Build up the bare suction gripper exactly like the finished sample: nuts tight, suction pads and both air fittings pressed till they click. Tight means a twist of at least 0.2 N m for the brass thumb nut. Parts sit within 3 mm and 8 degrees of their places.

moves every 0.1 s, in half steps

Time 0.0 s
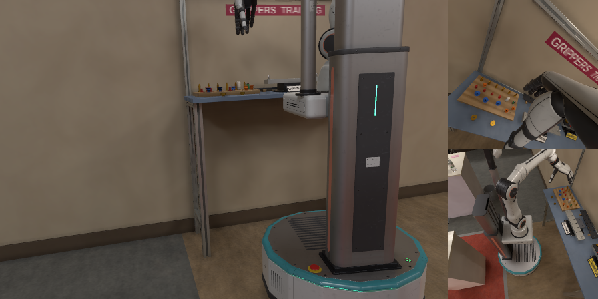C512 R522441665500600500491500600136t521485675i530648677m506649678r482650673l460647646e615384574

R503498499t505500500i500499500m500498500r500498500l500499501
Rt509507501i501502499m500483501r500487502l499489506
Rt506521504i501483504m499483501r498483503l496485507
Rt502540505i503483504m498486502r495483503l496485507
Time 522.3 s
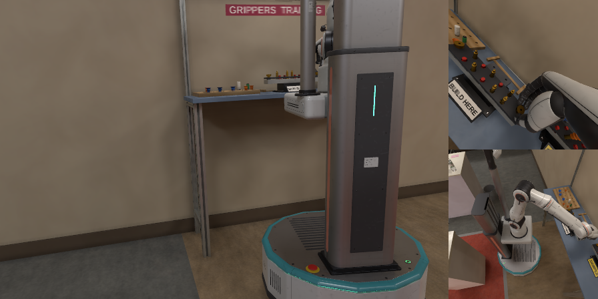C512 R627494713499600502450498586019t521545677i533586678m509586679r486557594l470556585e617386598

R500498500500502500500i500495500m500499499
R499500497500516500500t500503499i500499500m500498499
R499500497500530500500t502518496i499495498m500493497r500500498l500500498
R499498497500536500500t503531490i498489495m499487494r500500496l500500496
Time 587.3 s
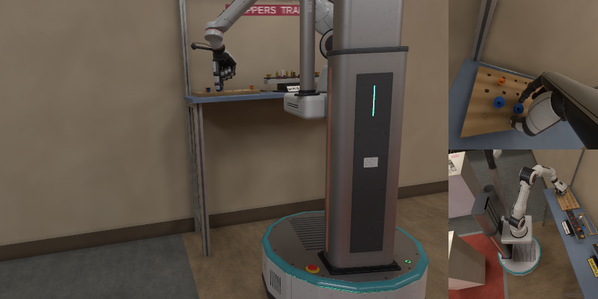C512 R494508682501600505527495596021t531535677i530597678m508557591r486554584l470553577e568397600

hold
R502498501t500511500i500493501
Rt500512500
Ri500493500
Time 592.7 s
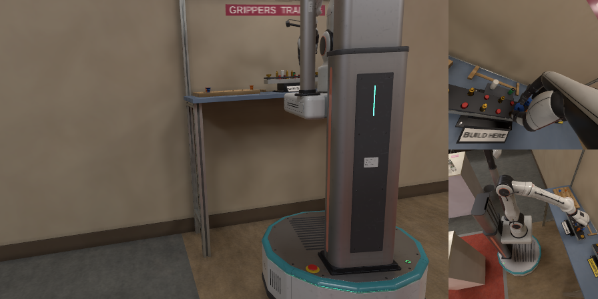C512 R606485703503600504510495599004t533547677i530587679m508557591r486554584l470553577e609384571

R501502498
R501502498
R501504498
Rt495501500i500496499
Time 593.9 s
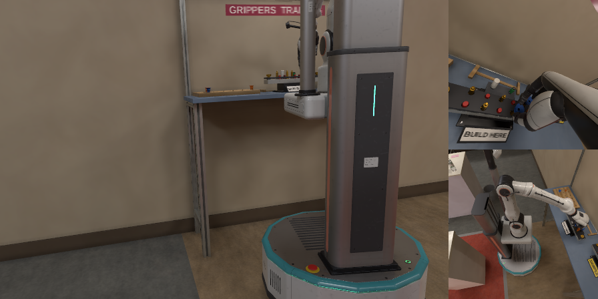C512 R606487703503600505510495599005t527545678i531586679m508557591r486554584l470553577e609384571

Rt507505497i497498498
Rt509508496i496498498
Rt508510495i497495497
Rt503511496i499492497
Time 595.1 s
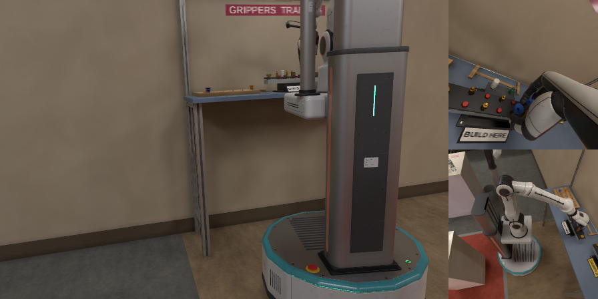C512 R606487703503600505510495599024t534533675i525598677m508557591r486554584l470553577e609384571

hold
Rt498501501i502498500
hold
Ri501500500
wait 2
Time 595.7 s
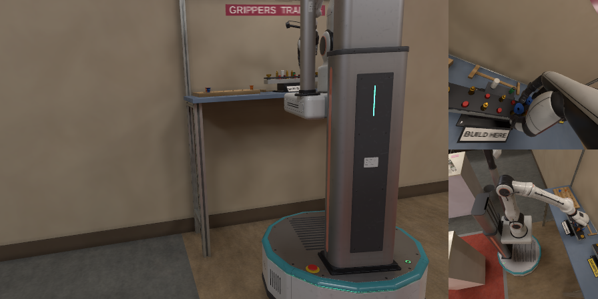C512 R606487703503600505510495599021t531535677i530597678m508557591r486554584l470553577e609384571

R501482498
R496464500
R470454500
R439460499500502500500
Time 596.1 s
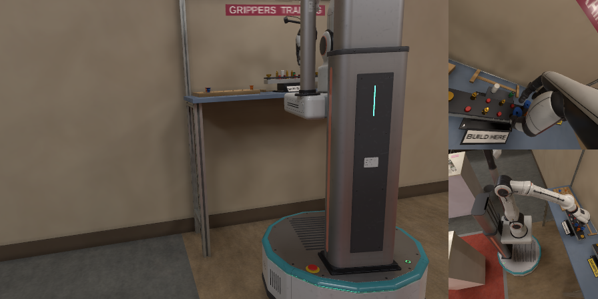C512 R602480703503600505510495599021t531535677i530597678m508557591r486554584l470553577e610384569

R412476499
R402498497498504499500
R399510498
R398514500499502502500
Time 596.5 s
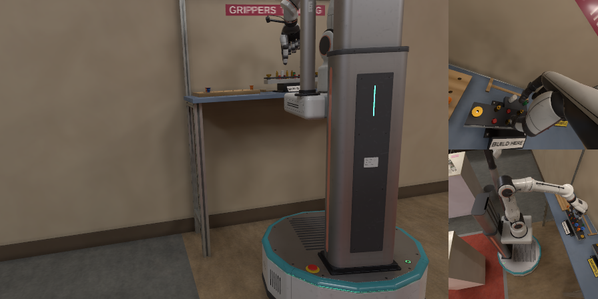C512 R581479702504600505513495599021t531535677i530597678m508557591r486554584l470553577e611384572

R399514498501504503500
R397514497501504503500
R397514497
R396514499498502504500
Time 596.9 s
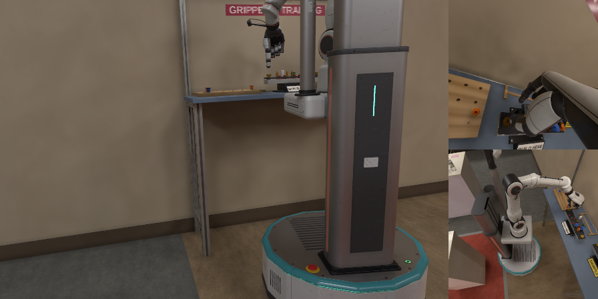C512 R558482702503600505516494599021t531535677i530597678m508557591r486554584l470553577e607384581

R396514499498504504500
R399514498
R401514499501502503500
R399514498501504503500
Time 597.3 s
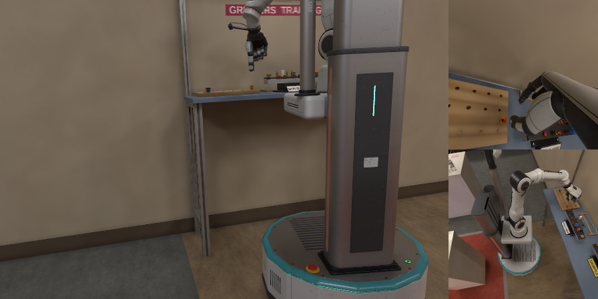C512 R535486701503600505519495598021t531535677i530597678m508557591r486554584l470553577e597385591

R399514498
R397514497501502503500
R402512497501504503500
R399512498
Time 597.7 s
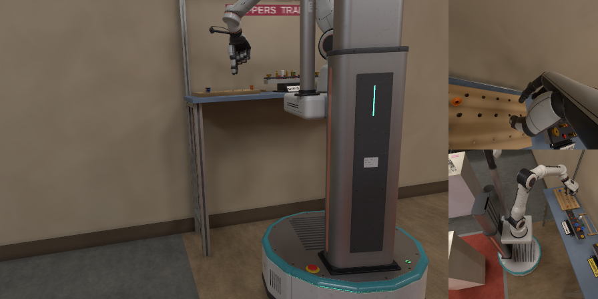C512 R513489700502600505523495597021t531535677i530597678m508557591r486554584l470553577e584390599

R401512499499502502500
R399514498499504502500
R399516498501504503500
R401520499
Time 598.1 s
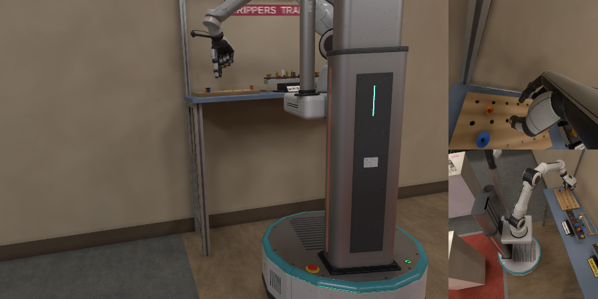C512 R490492700502600505526495597021t531535677i530597678m508557591r486554584l470553577e569399606

R412528499501502503500
R422536497501502503500
R454538498
R482534500
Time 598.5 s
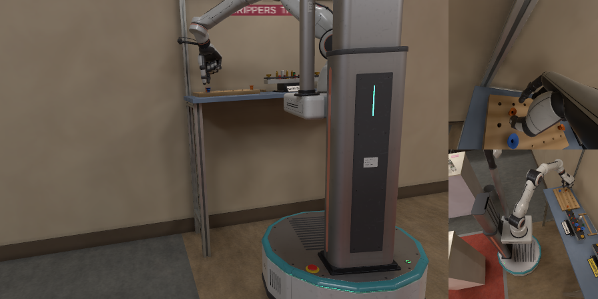C512 R476501700502600505527495596021t531535677i530597678m508557591r486554584l470553577e556409610

R500518500501500503500
R503504499
hold
hold
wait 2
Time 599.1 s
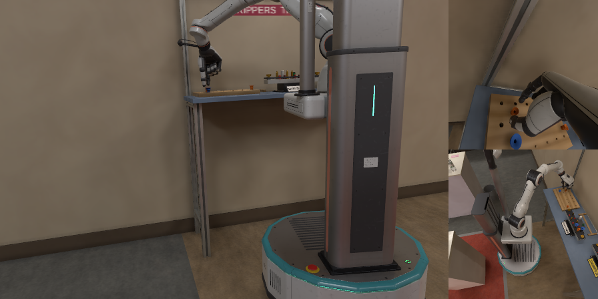C512 R476502700501600505527495596021t531535677i530597678m508557591r486554584l470553577e555410610

hold
R505496498
hold
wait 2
Rt500504500i500496500
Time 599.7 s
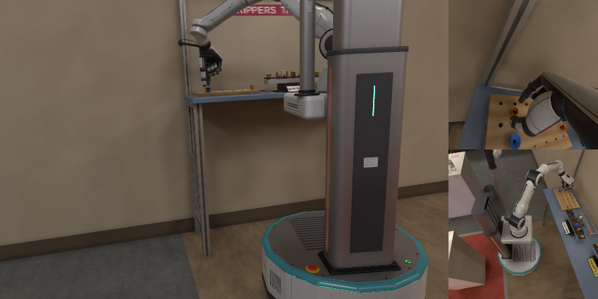C512 R476502700501600505527495596021t531535677i530597678m508557591r486554584l470553577e556410610

hold
hold
hold
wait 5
R501510498
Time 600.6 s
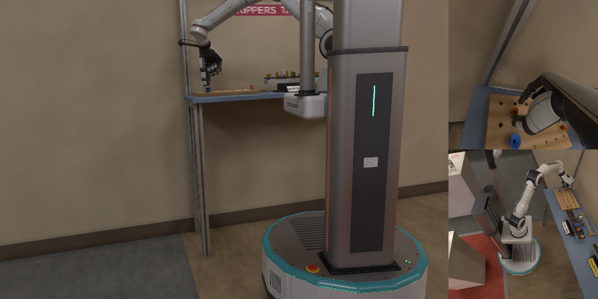C512 R476502700501600505527495596015t531538677i530593678m508557591r486554584l470553577e556410610

R502522496
R502528496
R501524498
R503514499
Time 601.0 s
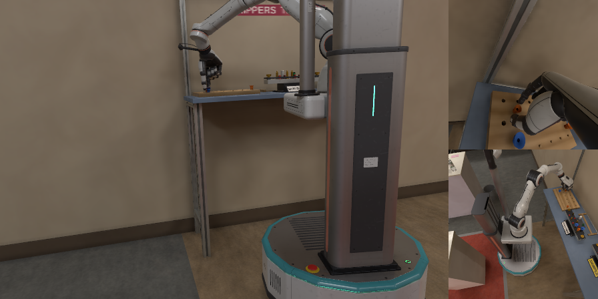C512 R476508700502600505527495596015t531538677i530593678m508557591r486554584l470553577e555411611

hold
hold
hold
R501498498t499510500i500493500
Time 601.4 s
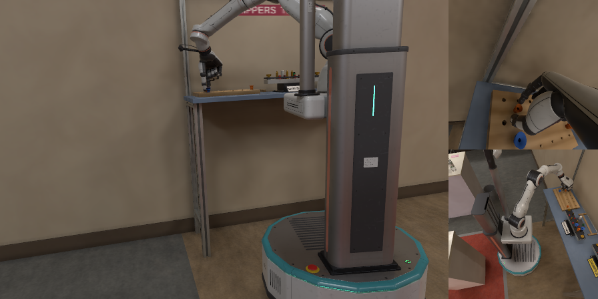C512 R476508700501600505527495596015t531539677i530593678m508557591r486554584l470553577e555411611

Rt499512500i501492500
Ri501492500
Rt500505500i500493500
Rt500503500i499493500
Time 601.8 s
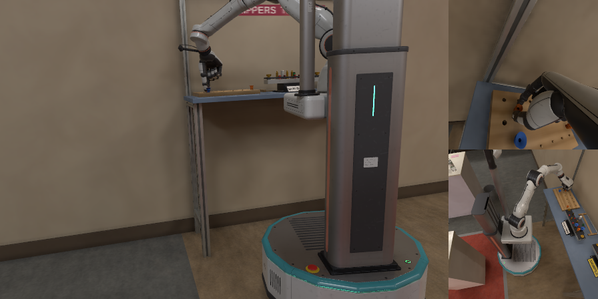C512 R476508700501600505527495596002t530548678i531585679m508557591r486554584l470553577e554411611

Rt500505499i499493499
Rt500508498i499493499
Rt500511497i499493499
Rt500512497
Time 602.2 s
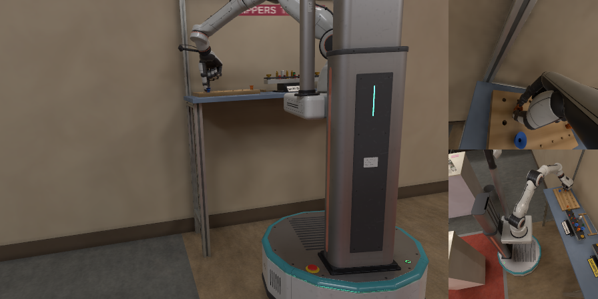C512 R476508700501600505527495596000t530550677i530583680m508557591r486554584l470553577e554411611

Rt503513496
hold
hold
R504480497
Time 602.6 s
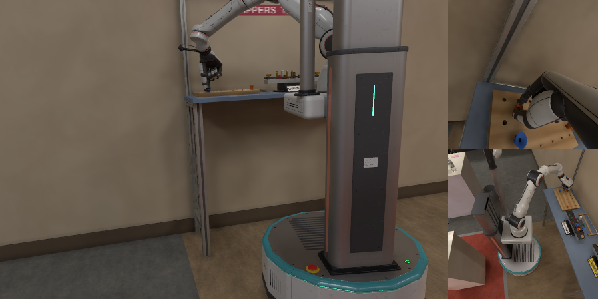C512 R476508700502600505527495596000t532552677i530586681m508557591r486554584l470553577e554411611

R510464498t497498501
R534450500t495497501
R563450502t493497501
R585454502t496502499
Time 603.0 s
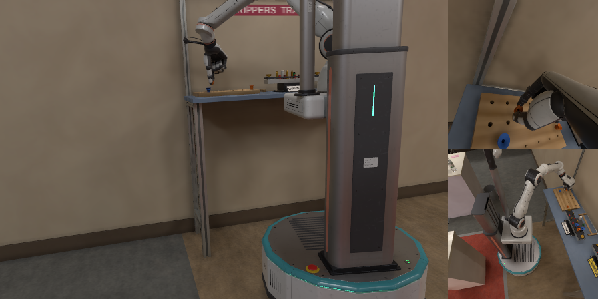C512 R485498700501600505527495596003t526545679i530582680m508557591r486554584l470553577e561405609

R598464503t502507498
R600472503t503513496
R600476503501502498500
R601478502
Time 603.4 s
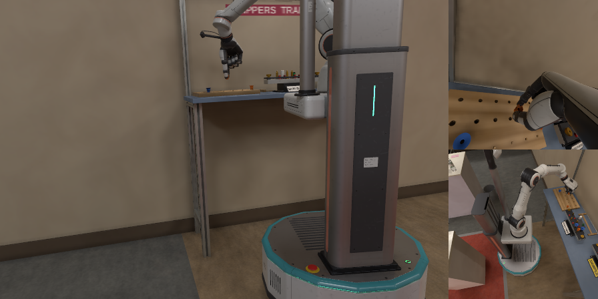C512 R507493702501600506527494596000t528549677i530583680m508557591r486554584l470553577e575395604

R603478503t504505499
R603478503t506507499
R603478503t507509499
R602478504t504512498
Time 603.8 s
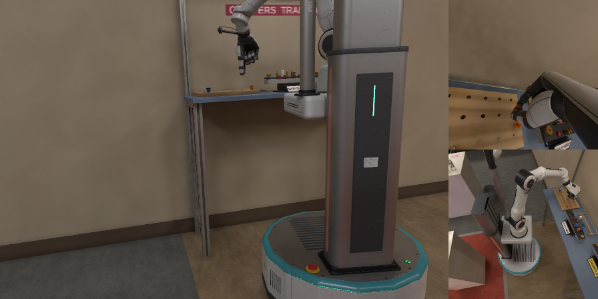C512 R528488703501600505527494596000t534549678i530583680m508557591r486554584l470553577e589388597

R600478503t502513497
R603478503t500514496
R603476503
R605476504
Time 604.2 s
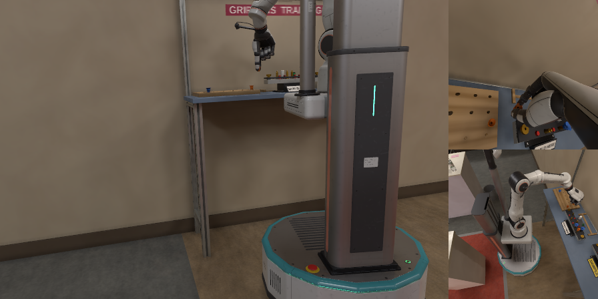C512 R550484704501600505527495596000t534552678i530586681m508557591r486554584l470553577e600385589

R602478504
R600478503
R600478503
R600480503
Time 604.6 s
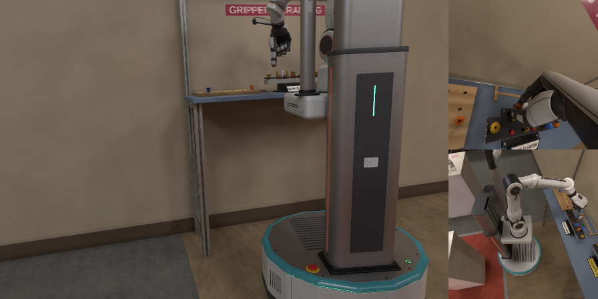C512 R572479706501600505527495596000t534552678i530586681m508557591r486554584l470553577e607384581

R602484504
R596494503
R587506503
R558518501
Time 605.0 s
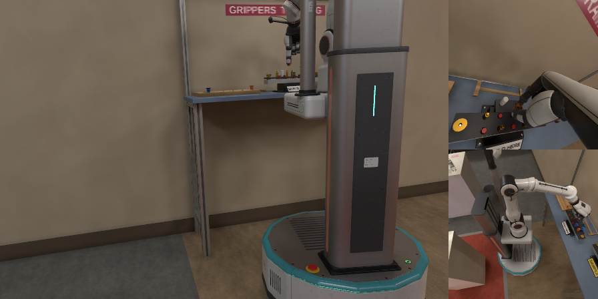C512 R592480707501600505527495596000t534552678i530586681m508557591r486554584l470553577e609384575

R528526499
R507518499
R503506499
hold
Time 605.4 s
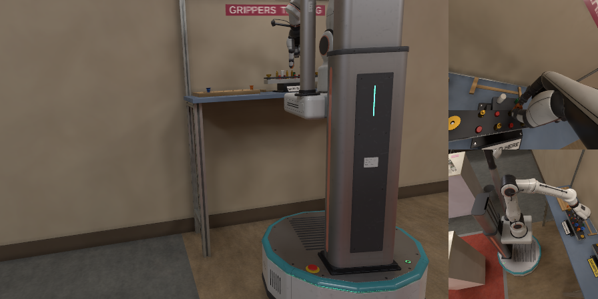C512 R594483707502600505527495596000t534552678i530586681m508557591r486554584l470553577e609384576

hold
hold
hold
R498500499
hold
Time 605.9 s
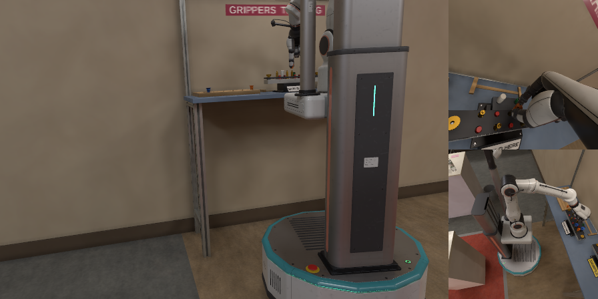C512 R593483707502600505527494596000t534552678i530586681m508557591r486554584l470553577e609384576

hold
hold
R503504499499500497500
R503508499497500496500
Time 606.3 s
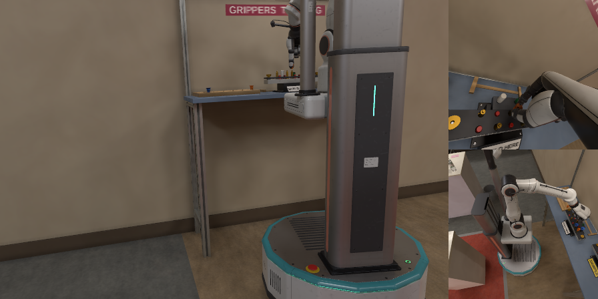C512 R593483707503600505527495596000t534552678i530586681m508557591r486554584l470553577e609384577

R502506501497500496500
hold
R501498498
hold
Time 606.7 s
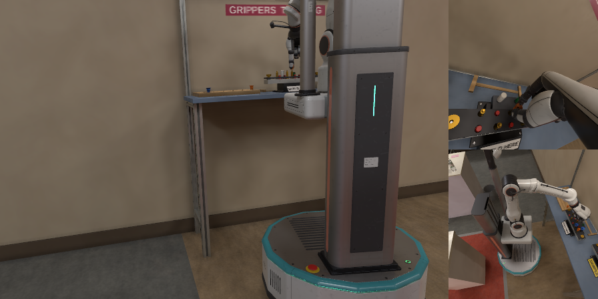C512 R594484707505600504527495596000t534552678i530586681m508557591r486554584l470553577e609384578

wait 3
R501502498
R501504498
R500504500
R500502500
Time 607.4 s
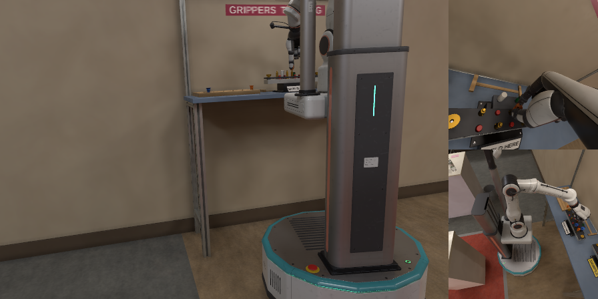C512 R594485707504600504527495596000t534552678i530586681m508557591r486554584l470553577e609384578

R503502499
R503502499
R501502498
R501502498
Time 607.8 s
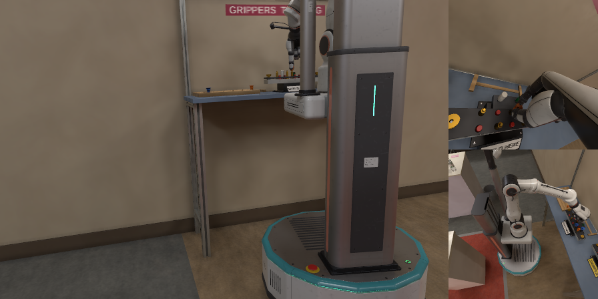C512 R594485707505600504527495596000t534552678i530586681m508557591r486554584l470553577e609384578

R501502498
R501504498
R501504498
R500504500
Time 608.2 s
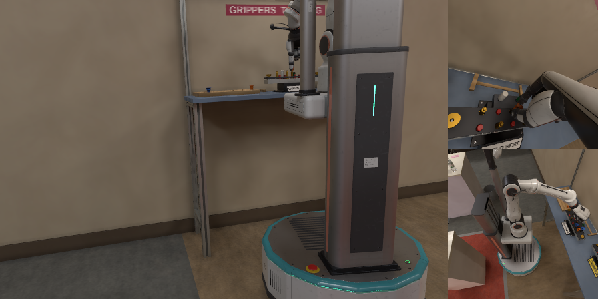C512 R594486707505600504527495596000t534552677i530586681m508557591r486554584l470553577e609384579

R500506500
hold
R501498498
hold
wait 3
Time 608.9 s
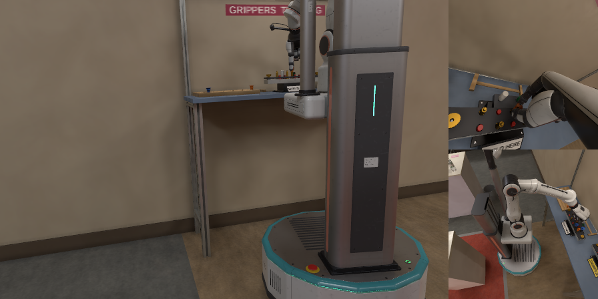C512 R594487707505600504527495596000t534552677i530586681m508557591r486554584l470553577e609384579

hold
Rt500487500i500503500
Rt502487499i500505500
Rt503489498i500507500
Rt500488499
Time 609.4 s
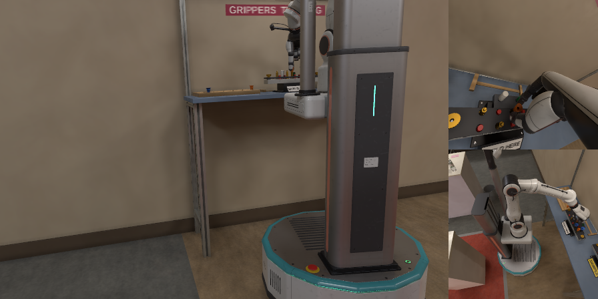C512 R593487707505600504527495596012t536540677i530590681m508557591r486554584l470553577e609384579

Rt497495500i500503499
Rt495499501i500502499
Ri500502499
Ri500500499
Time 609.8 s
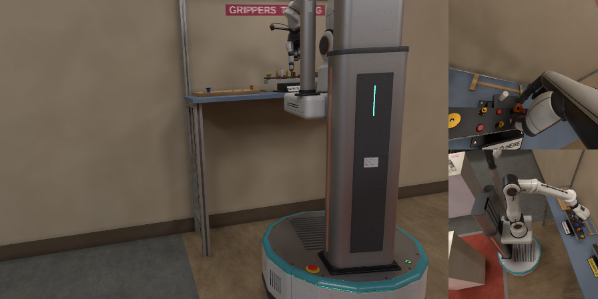C512 R593487707505600504527495596018t532537677i530594680m508557591r486554584l470553577e609384579

Rt499502500
Ri500499499
Ri500500499
hold
R503496499
R503482499
R496466498500502500500
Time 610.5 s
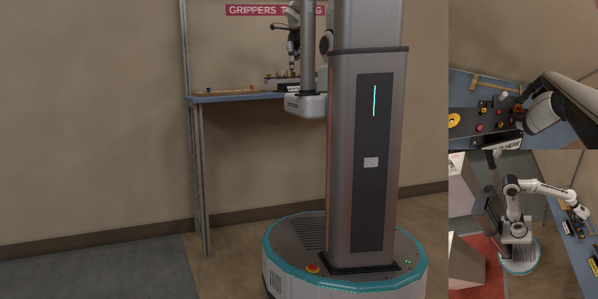C512 R594485708505600504527495596015t531538677i530593678m508557591r486554584l470553577e609384578

R470460493500508500500
R439466488500516500500
R416486487500522500500
R402508484499524502500
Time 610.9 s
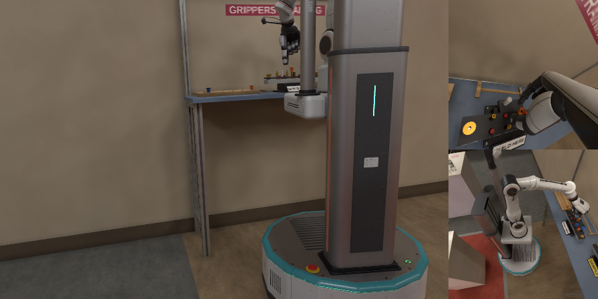C512 R582479705505600504537494593015t531538677i530593678m508557591r486554584l470553577e608384579

R400524483499526502500
R400526483499526502500
R400526483499524502500
R398528482499526502500
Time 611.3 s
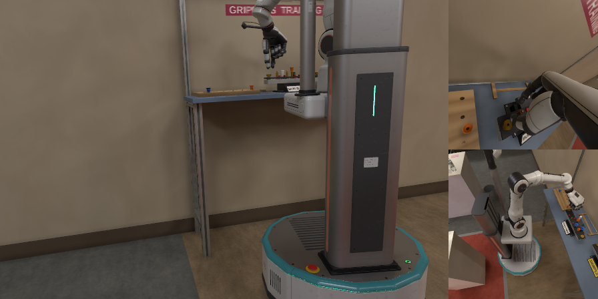C512 R560484702504600504555494584015t531538677i530593678m508557591r486554584l470553577e600385589

R402534484499526502500
R406540484499524502500
R419552486499520502500
R440560489501514503500
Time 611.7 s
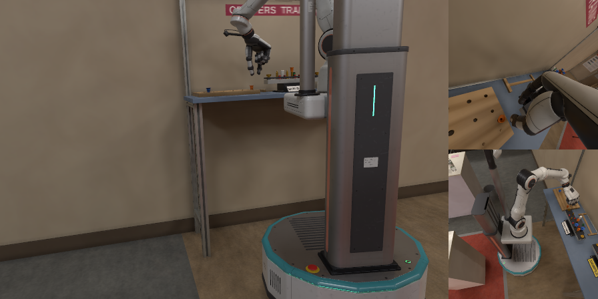C512 R540492698505600504569494572015t531538677i530593678m508557591r486554584l470553577e586390600

R467556494501508503500
R490540497
R501520498
hold
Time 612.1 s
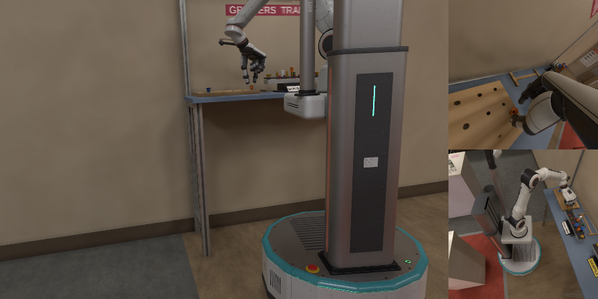C512 R536502697504600504572494569015t531538677i530593678m508557591r486554584l470553577e580393604

R501498498499500502500
hold
R503502499
R503512499
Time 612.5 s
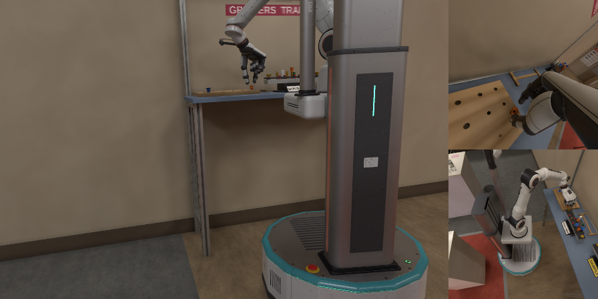C512 R536502697504600504572495569015t531538677i530593678m508557591r486554584l470553577e580393604

R503522499
R501526498
R501524498
R501514498
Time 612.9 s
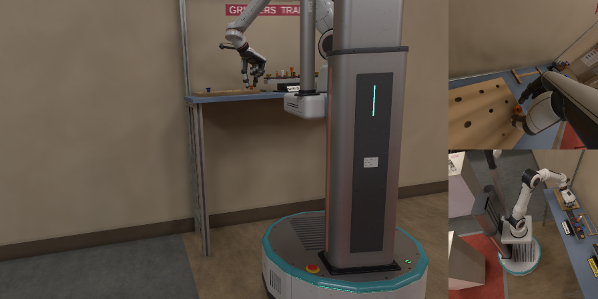C512 R536508697504600504572495569015t531538677i530593678m508557591r486554584l470553577e579394606

hold
hold
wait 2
Rt499512500i501492500
hold
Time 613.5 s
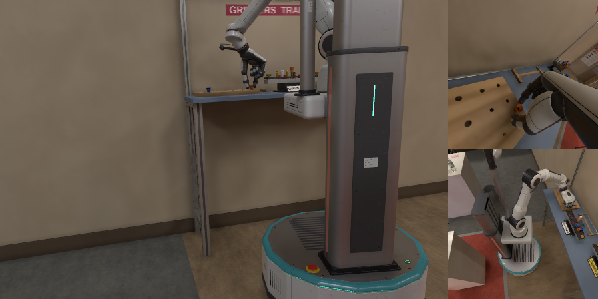C512 R536508697504600504572495569013t531540677i530592678m508557591r486554584l470553577e578394606

Ri501493500
Rt500504500i499493500
Rt500504500i499493500
Rt501507499i499493499
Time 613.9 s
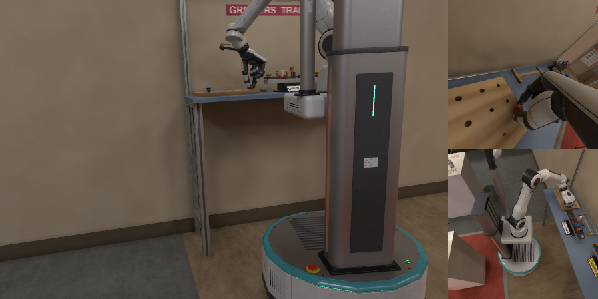C512 R536508697504600504572495569001t530548678i530584679m508557591r486554584l470553577e578394606

Rt501510498i500493499
Rt501511497i500493499
Rt502510497
hold
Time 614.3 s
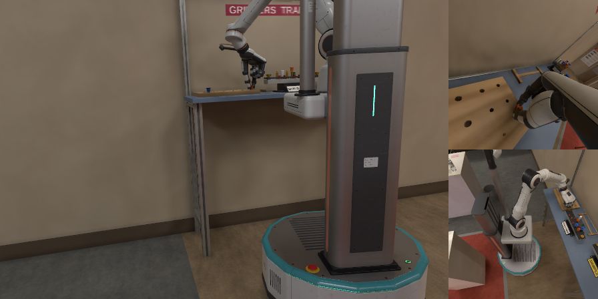C512 R536508697504600504572495569000t531552677i531584680m508557591r486554584l470553577e578394606

hold
R503482499
R503462499
R508438498500498500500
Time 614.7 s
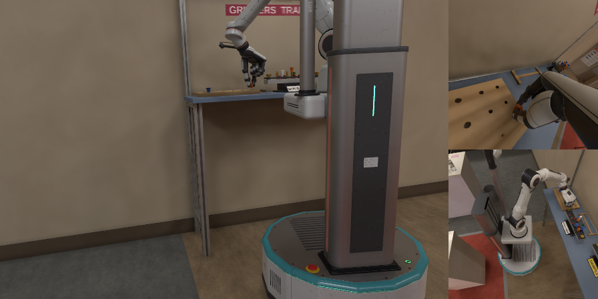C512 R536504697504600504572495569000t531551677i531585680m508557591r486554584l470553577e580393605

R517422498500494500500
R535414498500490500500
R553418499499484502500
R572436497499478502500
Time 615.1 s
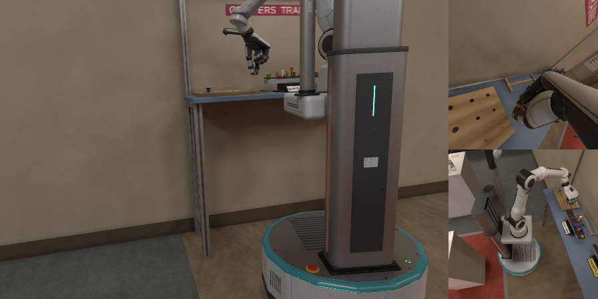C512 R542488697503600504566495575000t531551677i531585681m508557591r486554584l470553577e590388597

R588452497500474500500
R596468494501472498500
R598476495501472498500
R600480495500472500500
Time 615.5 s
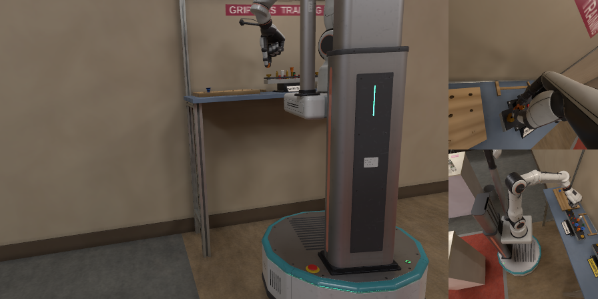C512 R562480697502600504549496587000t531551677i531585681m508557591r486554584l470553577e605384583

R600484495502472501500
R593494495503472499500
R583506497503476499500
R553520499503486499500
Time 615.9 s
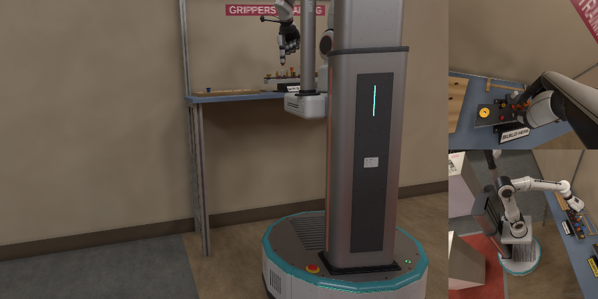C512 R581479697501600504530496595000t531551677i531585681m508557591r486554584l470553577e612384569

R526526498501494498500
R507520499
hold
hold
